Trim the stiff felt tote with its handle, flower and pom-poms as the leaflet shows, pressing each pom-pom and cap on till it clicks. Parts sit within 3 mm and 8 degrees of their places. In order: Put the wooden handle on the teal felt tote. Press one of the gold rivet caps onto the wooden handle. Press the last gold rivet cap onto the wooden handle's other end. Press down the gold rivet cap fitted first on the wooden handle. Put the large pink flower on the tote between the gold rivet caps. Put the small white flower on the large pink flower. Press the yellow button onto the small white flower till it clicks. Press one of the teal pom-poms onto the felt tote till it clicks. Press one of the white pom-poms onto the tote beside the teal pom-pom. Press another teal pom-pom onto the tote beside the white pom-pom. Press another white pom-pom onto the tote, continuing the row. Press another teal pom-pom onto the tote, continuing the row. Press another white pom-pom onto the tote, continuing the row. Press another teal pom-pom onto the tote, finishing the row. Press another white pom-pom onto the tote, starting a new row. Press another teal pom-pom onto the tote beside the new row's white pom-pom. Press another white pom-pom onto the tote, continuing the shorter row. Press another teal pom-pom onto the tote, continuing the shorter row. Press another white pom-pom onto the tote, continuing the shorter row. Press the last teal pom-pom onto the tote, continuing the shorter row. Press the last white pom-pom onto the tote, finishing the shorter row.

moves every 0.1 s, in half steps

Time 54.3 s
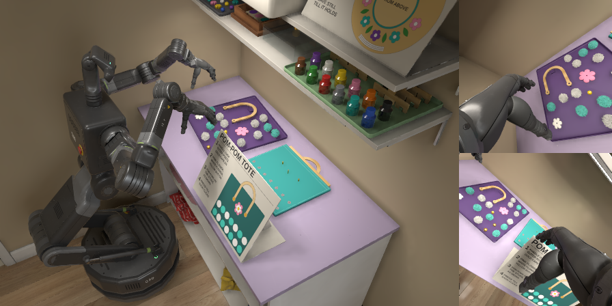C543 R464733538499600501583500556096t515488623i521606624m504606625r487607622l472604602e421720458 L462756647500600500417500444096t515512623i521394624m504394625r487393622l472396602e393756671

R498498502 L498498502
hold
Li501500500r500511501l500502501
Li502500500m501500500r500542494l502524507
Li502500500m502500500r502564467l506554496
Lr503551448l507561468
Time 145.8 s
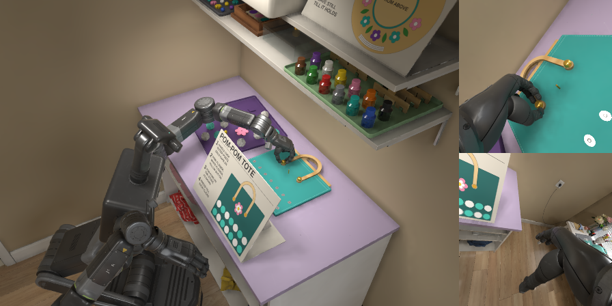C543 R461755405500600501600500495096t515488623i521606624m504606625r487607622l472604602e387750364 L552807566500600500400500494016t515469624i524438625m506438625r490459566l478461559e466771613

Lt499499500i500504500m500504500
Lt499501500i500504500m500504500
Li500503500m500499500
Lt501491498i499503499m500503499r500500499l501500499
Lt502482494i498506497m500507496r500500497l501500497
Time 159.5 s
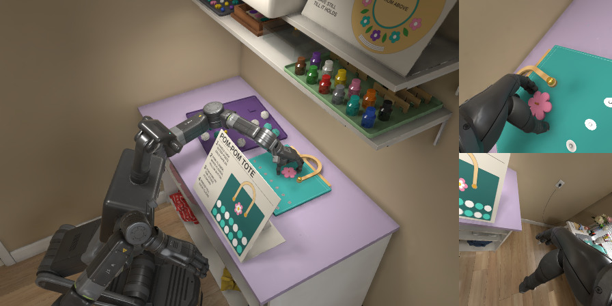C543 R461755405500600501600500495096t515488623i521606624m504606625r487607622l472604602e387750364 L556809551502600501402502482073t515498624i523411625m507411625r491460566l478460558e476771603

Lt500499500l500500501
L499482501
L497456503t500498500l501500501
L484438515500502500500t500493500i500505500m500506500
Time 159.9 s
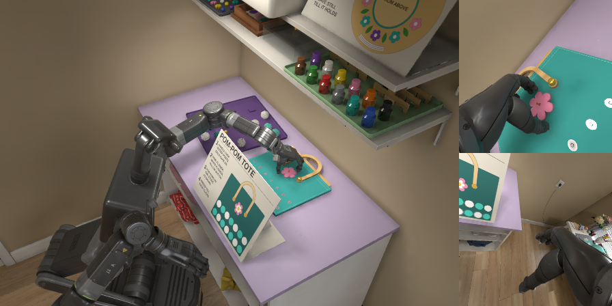C543 R461755405500600501600500495096t515488623i521606624m504606625r487607622l472604602e387750364 L556806551502600501402502482072t515497624i523411625m507411625r491460566l479460559e476770603

L460442539500504500500t500488500i500510500m500510500e464478535
L436460566500504500500t500491500i500504500m500504499l500500499e439490561
L422480581500506500500t500499500m500501500l500501500e420500572
L413496586499506501500t500498500i500503500m500502500
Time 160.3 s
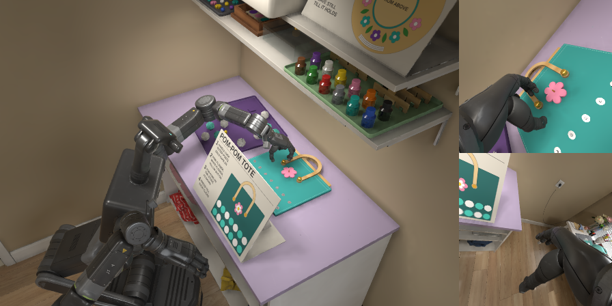C543 R461755405500600501600500495096t515488623i521606624m504606625r487607622l472604602e387750364 L546798562502600501401502485056t515488624i523417626m507417625r491460566l479461559e466767613

L413496586499508501500t500488499i500508499m500508499r499500499l500500499
L413500586499508501500t500498500i500501500m500502500r499500500l500499500
L415498585501508501500t500495500i500503500m500503500
L413498586501506501500t500504501i500498501m500498501r500500501l500500501
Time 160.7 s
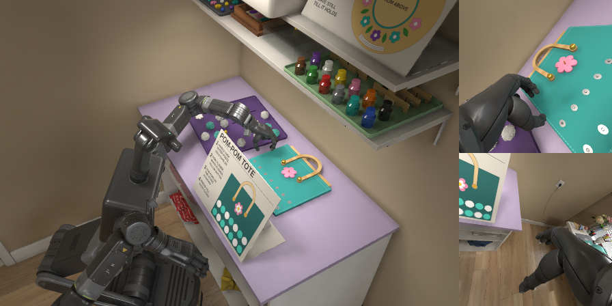C543 R461755405500600501600500495096t515488623i521606624m504606625r487607622l472604602e387750364 L529798578502600501401502490047t515483624i524421625m507421625r490460566l479460559e445771625

L413498586501506501500
L412498588499506501500t500503500i500499500
L413498586499508501500
L413498586499506501500
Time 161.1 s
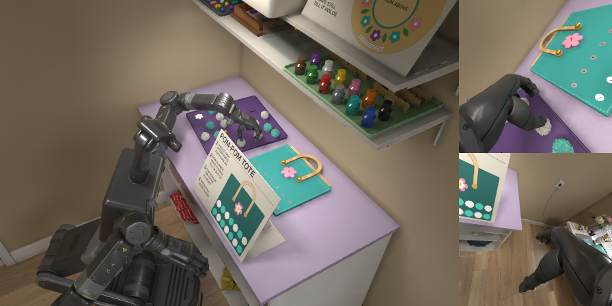C543 R461755405500600501600500495096t515488623i521606624m504606625r487607622l472604602e387750364 L512798596502600500400502494050t515485624i523421626m507421625r490460566l478461560e422775632

L415498585501506501500e392526503
L415498585501506501500e397532496
L415498585500508503500
L414498586499508501500
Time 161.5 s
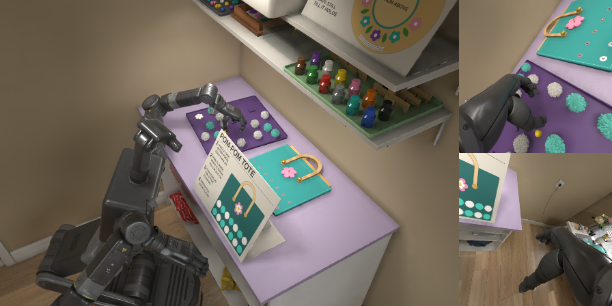C543 R461755405500600501600500495096t515488623i521606624m504606625r487607622l472604602e387750364 L495798612501600501400501499050t515486624i523421626m507420625r490460566l478461560e401780631

L413500586499506501500
L413498586500506500500
L416498586501506501500e436524477
L416498586501508501500e452524479
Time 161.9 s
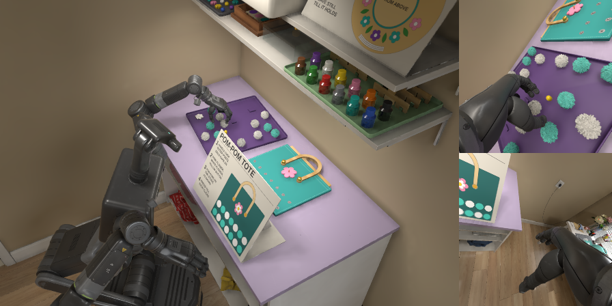C543 R461755405500600501600500495096t515488623i521606624m504606625r487607622l472604602e387750364 L478798629501600500400501503050t515486624i523421626m507420625r490460566l478461560e385785627

L416498584500508503500e461522481
L416498584499506501500
L415500585501506501500
L422498578501506501500
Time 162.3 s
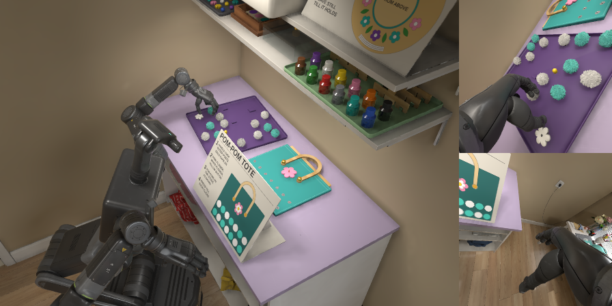C543 R461755405500600500600500495096t515488623i521606624m504606625r487607622l472604602e387750364 L462798646501600500400501508050t515486624i523421626m507420625r490460566l478461560e378789623

L434498565501506501500
L457498545
L479498522
hold
